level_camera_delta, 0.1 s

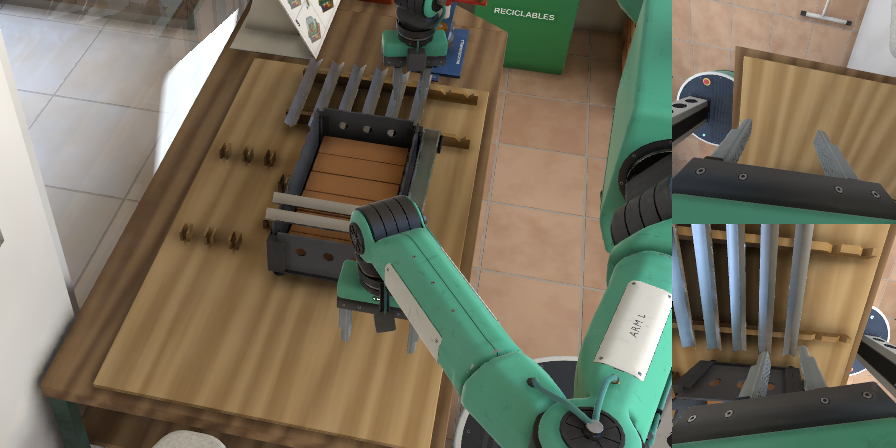R 155 1003 1355, 0 100 0, 100 0 6, 36. L 78 980 767, 1 100 0, -98 1 21, 80. Base. Camera 1121, 1 71 71, 100 -2 0

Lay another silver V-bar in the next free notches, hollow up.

R516527538501518500501 L500500500500500500500 B500500500
